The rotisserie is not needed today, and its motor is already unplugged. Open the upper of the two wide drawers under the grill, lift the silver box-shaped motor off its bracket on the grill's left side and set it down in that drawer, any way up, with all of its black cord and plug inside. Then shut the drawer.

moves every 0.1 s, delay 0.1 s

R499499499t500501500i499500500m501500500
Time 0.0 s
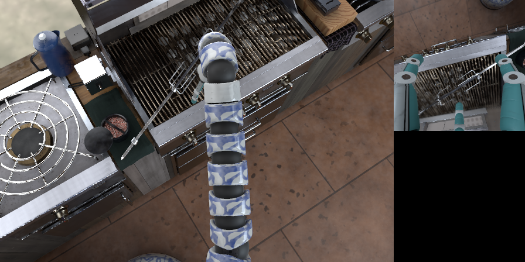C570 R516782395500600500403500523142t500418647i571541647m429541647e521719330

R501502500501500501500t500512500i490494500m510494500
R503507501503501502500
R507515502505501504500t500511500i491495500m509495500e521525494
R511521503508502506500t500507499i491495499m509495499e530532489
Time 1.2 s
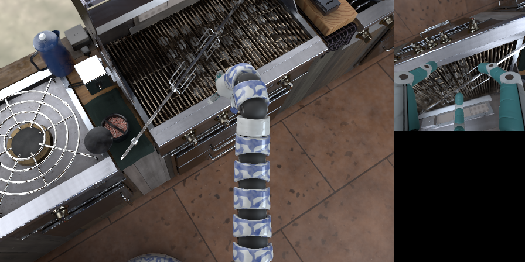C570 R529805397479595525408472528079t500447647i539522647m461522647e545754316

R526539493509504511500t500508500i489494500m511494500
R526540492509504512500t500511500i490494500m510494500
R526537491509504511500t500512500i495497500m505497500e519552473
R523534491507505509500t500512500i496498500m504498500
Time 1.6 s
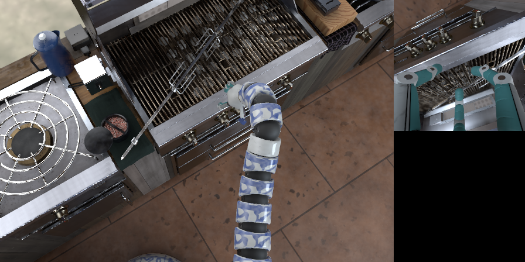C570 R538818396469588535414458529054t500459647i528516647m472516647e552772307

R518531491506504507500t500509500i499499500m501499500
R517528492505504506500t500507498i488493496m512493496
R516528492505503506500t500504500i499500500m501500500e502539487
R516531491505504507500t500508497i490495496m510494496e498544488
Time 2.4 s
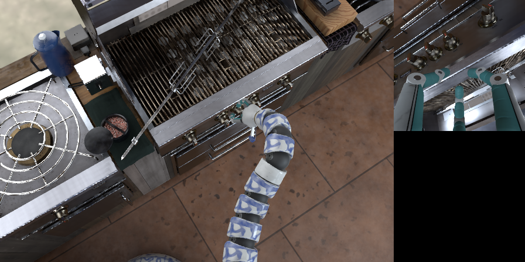C570 R550841390459577550426441531042t500470647i525514646m475514646e553801296

R515567485500511510500
R511571485497513510500
R506571485494514509500
R502573485492515508500
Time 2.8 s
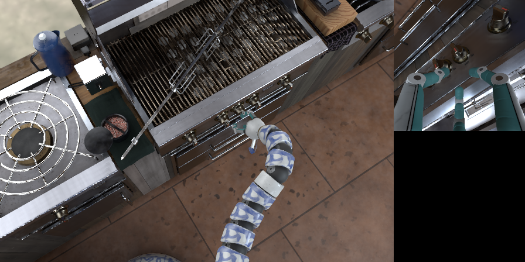C570 R554863386458573554438433541044t500470647i526515646m474515646e551817290

R496572488491516506500
R494571492491517504500
R490567495491517503500e481531495
R489560498492515502500
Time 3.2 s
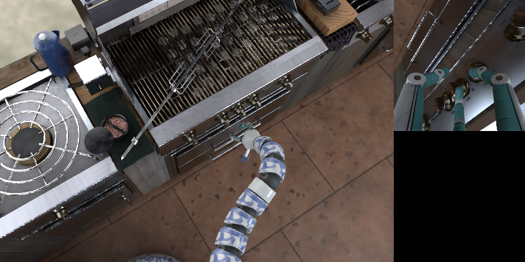C570 R553887383462576553451435558044t500470647i526515646m474515646e546830288

R490545500494512501500
R492533501495509500500
R495518501
hold
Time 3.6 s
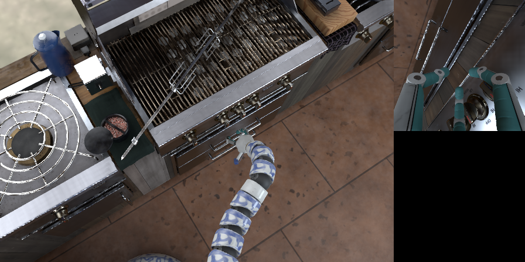C570 R551900383467578553459438567044t500470647i526515646m474515646e543835288

hold
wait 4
R499498499
R499497499
hold
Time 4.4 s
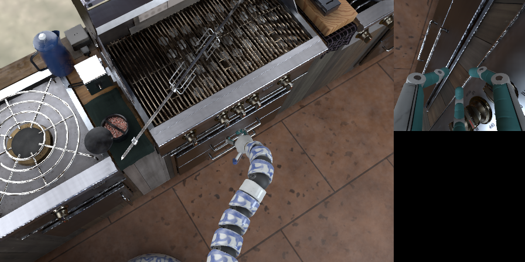C570 R550900383468579553459438567044t500470647i526515646m474515646e542835288

hold
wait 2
R499501499
R499505499e502506500
R499511500e502512500
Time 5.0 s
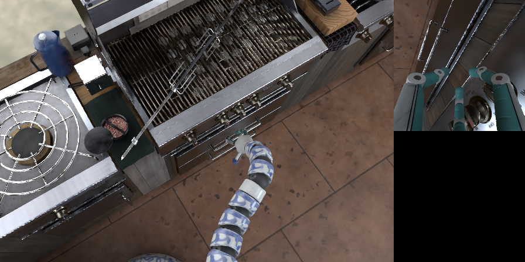C570 R550900383468579553459438567044t500470647i526515646m474515646e542835288

R499517500e501519500
R499523500e501524500
R499529499e503527499
R499532499e504529499
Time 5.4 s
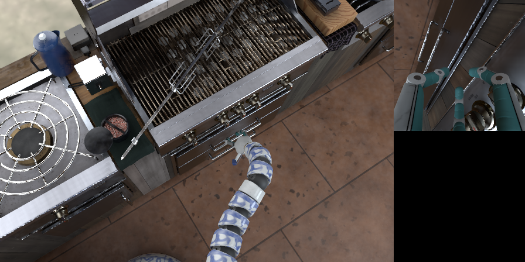C570 R550905383468579553459438567044t500470647i526515646m474515646e542840288

R499532499e503530499
R499531500e502531500
R499528500e501530500
R499529500e502530500
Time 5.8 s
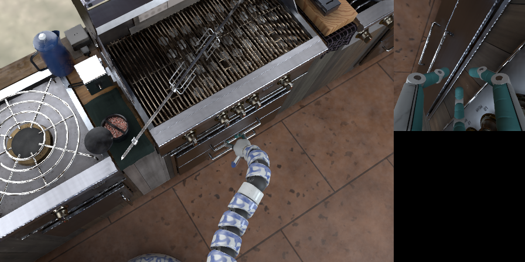C570 R550917383468579553459438567044t500470647i526515646m474515646e543852287

R499529499e501530500
R499528499e501528500
R499521499e501522500
R499517500e501519500
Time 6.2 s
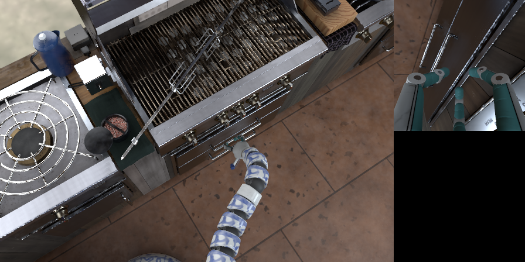C570 R550927383468579553459438567044t500470647i526515646m474515646e543861287

R499520500e501522500
R499523500e501525500
R500526499e502527500
R500525499e502526500
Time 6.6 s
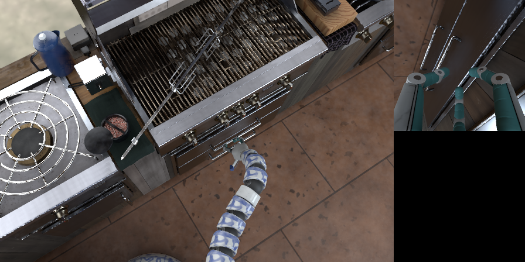C570 R550932383468579553459438567044t500470647i526515646m474515646e543866288

R500524499e502525500
R499523500e501524500
R499522500e501523500
R499522500e502523500
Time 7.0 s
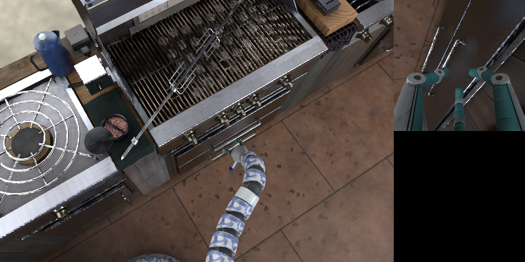C570 R550942383468579553459438567044t500470647i526515646m474515646e543876288

R499523500e501525500
R499526499e501527500
R499525499e501526500
R499523499e501524500
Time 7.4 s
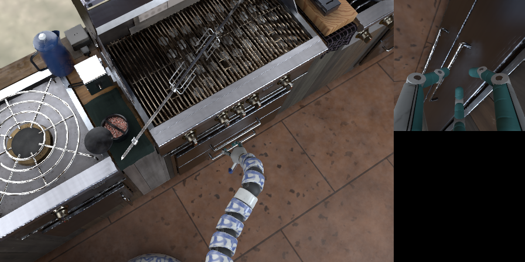C570 R550950383468579553459438567044t500470647i526515646m474515646e543885287

R500521500e501523500
R500521500e502523500
R500519500e500524501
R500515500e499520500
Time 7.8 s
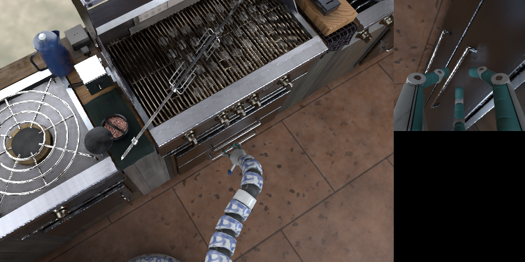C570 R550957383468579553459438567044t500470647i526515646m474515646e543892288

hold
hold
hold
R499500499
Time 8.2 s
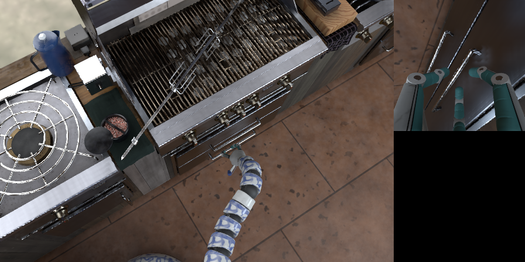C570 R550960383468579553459438567044t500470647i526515646m474515646e542895288

hold
hold
R497503504
R494507510
R490515519e515498511
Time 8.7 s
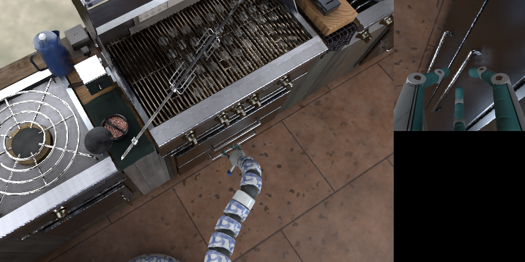C570 R550961385468579553459438567044t500470647i526515646m474515646e543895288

R485521525e516499519
R482527529e515499526
R484526529e513495529
R486525526e512489530
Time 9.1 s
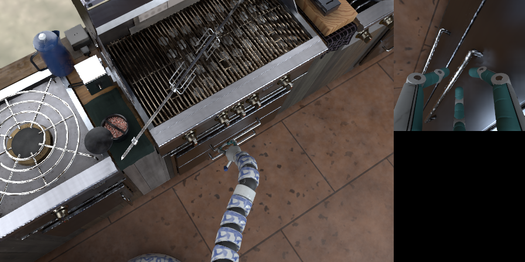C570 R545969393468579552459438567044t500470647i526515646m474515646e548894295

R489522520t500506500i495497500m505497500e509487529
R493517514500501499500t500512500i490494500m510494500e504490524
R495511510t500513500i490494500m510494500e499495517
Rt500513500i489494500m511494500
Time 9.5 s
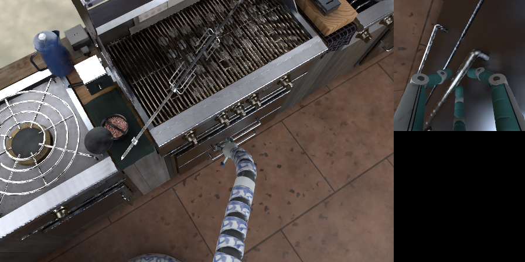C570 R542976399468579552459438567026t500479647i519511647m481510647e551891303

R499501503t500504498i496498498m504498498
Rt500514493i483490490m517490490
R500500499t500503499i497498499m503498499
R500499498t500514494i484491491m516491491
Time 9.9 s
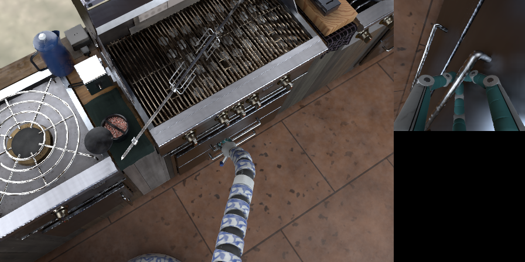C570 R542977400468579553459439567003t500488644i507504642m493504642e550891304

R500498497t500523486i477487482m523487482
R502498496t500528480i470483472m530483472
R504497492i472484473m528484473
R509496485t500525483i473484475m527484475
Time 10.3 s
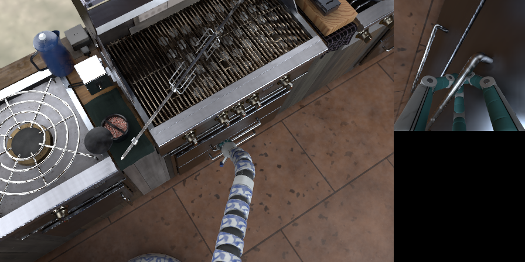C570 R542977399468579553459439567000t500492643i505503642m495503642e550892303

R513496477t500523484i474485477m527485476e504513475
R518495470m526484476e500520468
R521495465t500522485i475485478m526485478
R522495465t500521486i477486480m524486479
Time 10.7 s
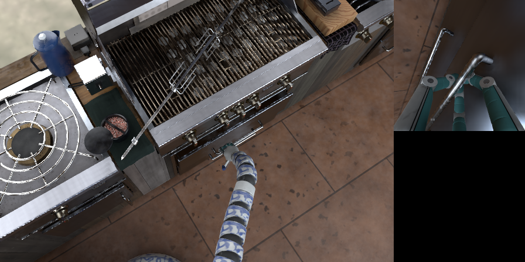C570 R547977392469579553459439567000t500492644i505503642m495503642e550897295

R523495462m524487480
R526496457t500520487i478487482m523487481
R530496450i479488483m522488482
R534496443t500519488m521488483
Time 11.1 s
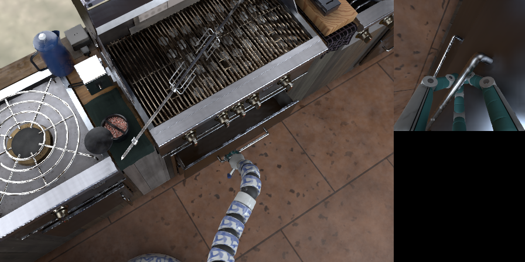C570 R554977379469579553459438567000t500492644i505503642m495503643e545906284

R537496439i480489484m520488484
R538496436t500518489i481489485m520489485
R539496434i481489486m519489486
R540496434t500517490i482490487
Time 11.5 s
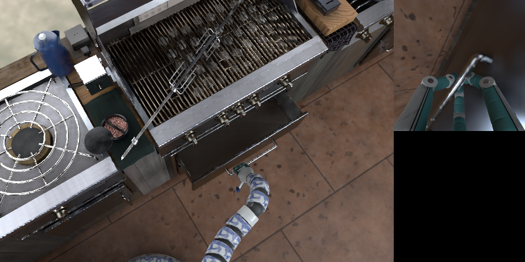C570 R564977362469579553459438567000t500492645i505503643m495503643e544912275

R539496434t500516490i483490487m518490486
R539496434t500516491i484491488m517491488
R539496434t500515492i485491490m516491489
R538496436t500514492i486492490m515492490
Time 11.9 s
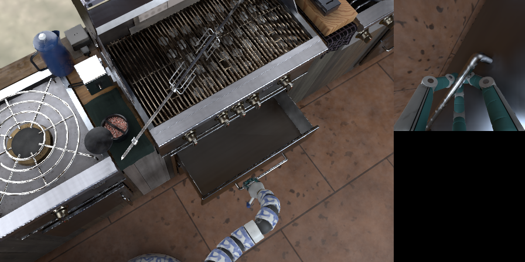C570 R578977339469579553459438567000t500491645i505503643m494503643e549918259

R536496439t500513493i487493492m514493491
R531496446t500511494i489494493m512494492e519502470
R525496456t500510495i491495494m510494494
R518496468t500502497i498499497m503499497
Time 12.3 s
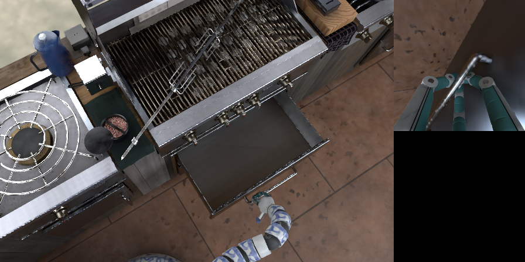C570 R589977322469579553459438567000t500491646i505503644m494503644e555919249

R511496479t500490500i511506501m491506501
R505497488t500483501i518510503m483511503
Rt500483501i518510503m483510503
Rm487507502
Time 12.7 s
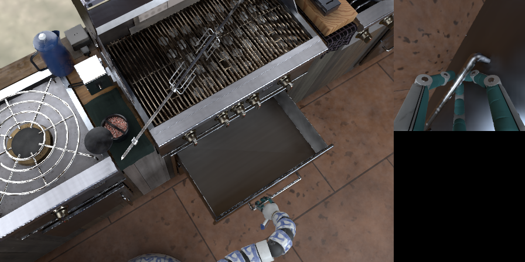C570 R591976316469579553459438567029t500476647i519511646m481511646e557919246

Rt500496500m494503500
Rm498501500
Rt500499500i502501500m498501500
R501495498t500487500i512507500m488507500
R503489495t500475500i522513500m478513500
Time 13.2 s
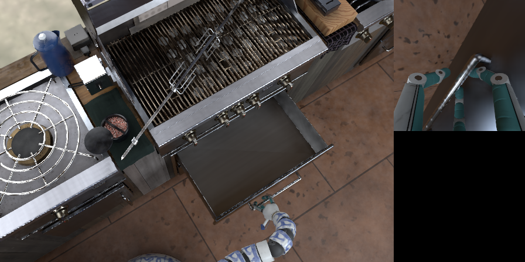C570 R592976316469579553459439567042t500471647i525514646m475514646e557919246

R506478490501501500500t500466500i530518500m470517500
R508467485502501500500t500461500i534520500m466519500
R506456484504502499500t500469500i528516500m471517500
R502449486507503498500i518510499m482511499e498496482
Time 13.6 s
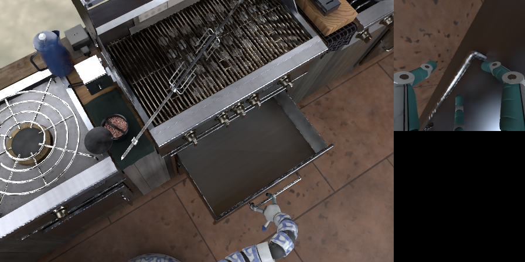C570 R593969313469578554460438567121t500430648i559534648m442533648e557917244

R496444491509504498500e499501471
R488438496511503498500t500498499e501503465
R478434501511502499500e501500467
R471432506510501500500e501495473
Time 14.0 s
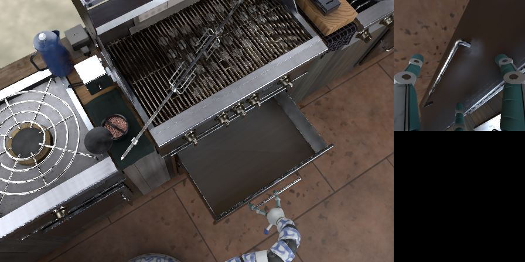C570 R593951311474574563460433563142t500418647i571541647m429541647e556917234

R466432510509500501500e503491480
R463433513507499502500e507487485
R462435515506499502500e512484489
R459436517505498502500e516480491
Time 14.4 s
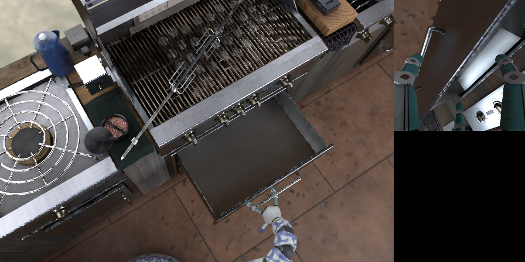C570 R583930314475568569461428557142t500418646i571541647m429541647e557914229

R457438519504497503500e520477494
R456439520504497503500e523473497
R455441520503497503500e525469499
R454443521503497503500e527464501
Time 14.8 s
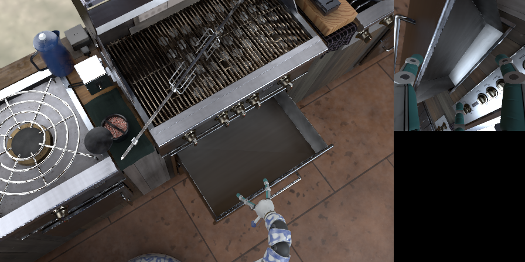C570 R570910320473565571461425554142t500418646i571541647m429541647e564905228

R453443521503496503500e529458503
R453444522503496503500e530452506
R452444523503496503500e530445508
R451446522502497503500e524444514
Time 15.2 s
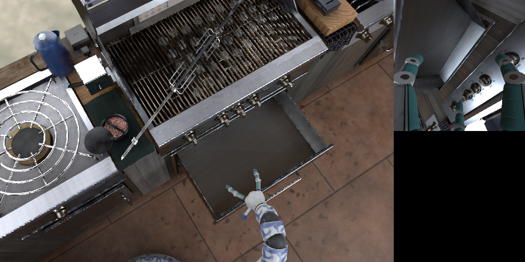C570 R555892328469562572461423550142t500418646i571541647m429541647e574890229

R451445522502497503500e515451525
R451445523502497504500e506459536
R450447523502497503500
R450447523502497503500
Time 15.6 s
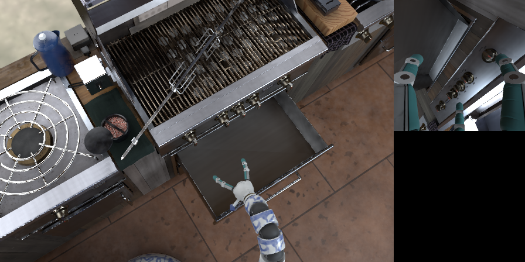C570 R540875335464560571463421548142t500418646i571541647m429541647e577875239

R449447522502497502500
R449448522502497503500
R448447523
R448449523502498503500
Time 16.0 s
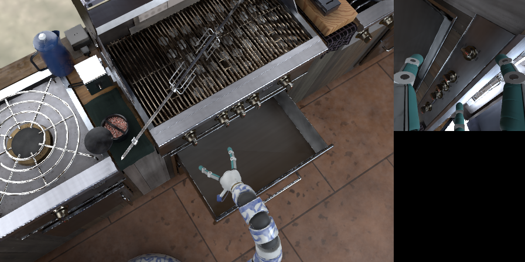C570 R524858343460558571463419546142t500418646i571541647m429541647e574864257

R448450523502498502500
R447450522503498502500
R446450523503498502500
R446451523503499503500
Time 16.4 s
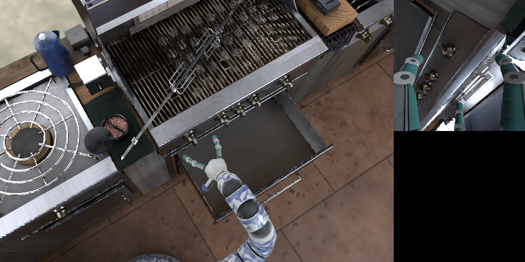C570 R508842351458556571464417543142t500418646i571541647m429541647e565853274

R445451523503499503500
R444454523
R444455524502500503500
R443456525502500503500
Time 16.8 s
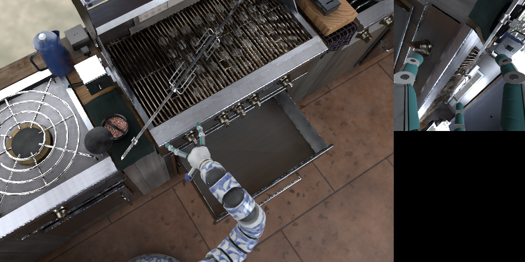C570 R490827359455553572466415541142t500418646i571541647m429541647e552841290

R442458525503500503500
R441459526503500503500
R439462527504500503500
R438466529504501503500
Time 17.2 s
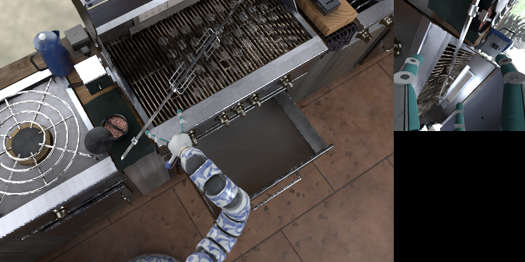C570 R472814368453550573469413539142t500418646i571541647m429541647e535832302

R437472530504501504500
R436477532504501504500
R435482533504501504500e438493513
R435489535504502504500e438499509
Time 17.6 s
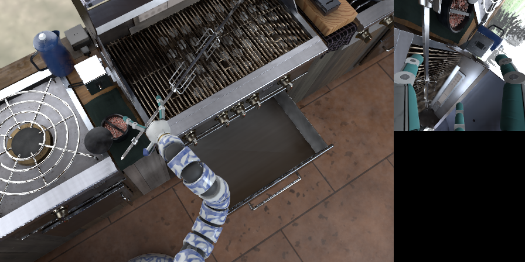C570 R452805378451545574472411536142t500418646i571541647m429541647e515828310

R436495537505503504500
R434501539505503505500
R437507540505503505500
R442514540505503505500
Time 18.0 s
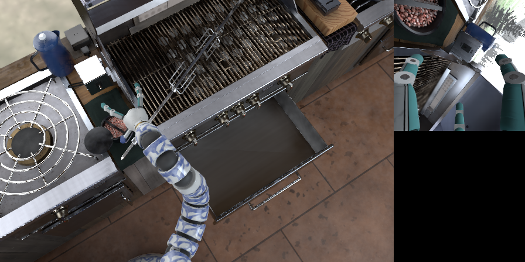C570 R432803390450540577478408533142t500418646i571541647m429541647e493830313

R449516536505503504500
R461516529505503503500
R473512520
hold
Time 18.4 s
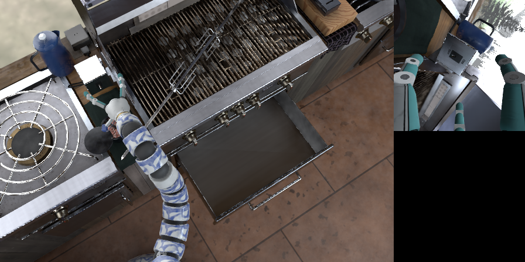C570 R416808402451535580482406530142t500418646i571541647m429541647e476836314

R494504505
hold
R499500499
hold
